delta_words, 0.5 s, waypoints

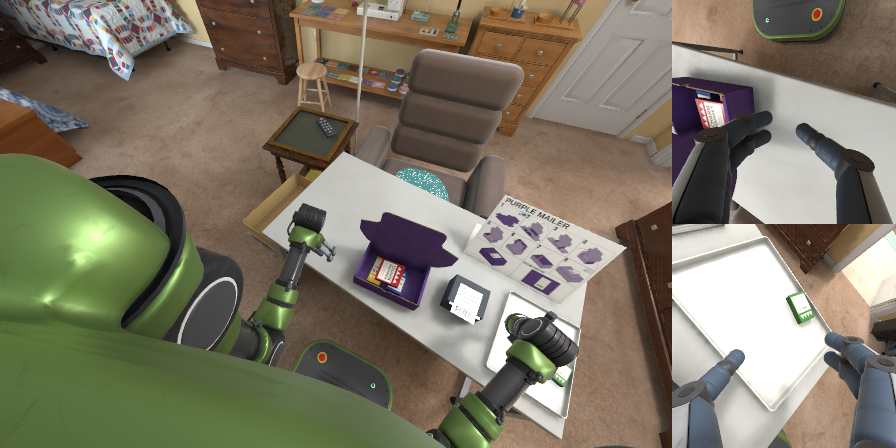R 564 785 85, 59 78 -21, 29 -45 -85, 88, tips 0 -53 146, 12 52 147, -12 52 147. L -41 801 382, 39 91 -14, -79 41 45, 26, tips 0 22 146, 12 -21 147, -12 -21 146. Base. Camera 1628, 0 84 54, 100 0 0

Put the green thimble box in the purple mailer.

R right 65 down 25 near 34 tipaway 18 cw 40 tipleft 13 open 1t500500500i500500500m500500500 L right 0 tipaway 0 close 1t500500500i500500500m500500500 B500500500
